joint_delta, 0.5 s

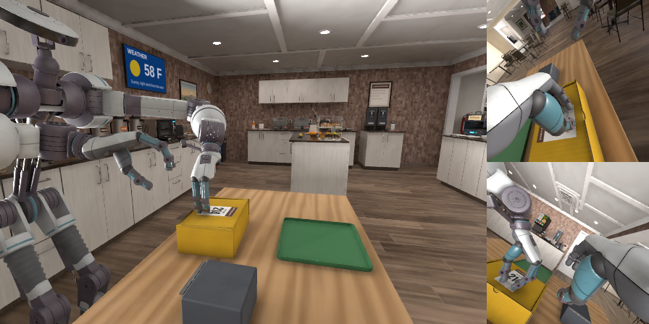R joints 91 68 -88 140 -9 -58 90, 636 -153 236, 65 17 -74, 72 18 67, 60, tips 21 18 153, 29 98 154, 6 98 155. L joints 106 38 -98 100 92 -44 -14, 693 -10 103, 1 0 -100, -29 96 0, 20, tips 21 -38 153, 30 -78 154, 6 -78 154. Torso joints 491. Base. Camera 1016 -677 379, -27 95 -19, 96 27 0

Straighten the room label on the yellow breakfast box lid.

R502499501504502496498501t500500500i500500500m500499500 L539551501563474502578528t500515500i500485500m500486500 B500500500
